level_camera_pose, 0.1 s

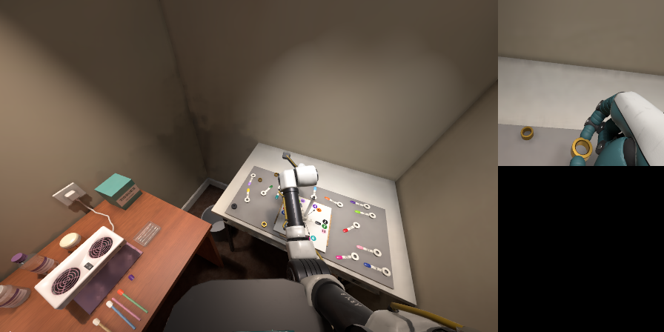R 201 616 531, -32 89 31, 69 0 73, 9, tips 18 30 107, 18 63 108, 7 45 64, -10 42 58, -22 41 52. Base. Camera 1516, 0 72 70, 100 0 0
R550654383468589531569500573009t500500500i500500500m500500500r500500500l500500500 B500500500

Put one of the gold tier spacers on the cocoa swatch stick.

R554644372465589528564501577000t501503498i501495498
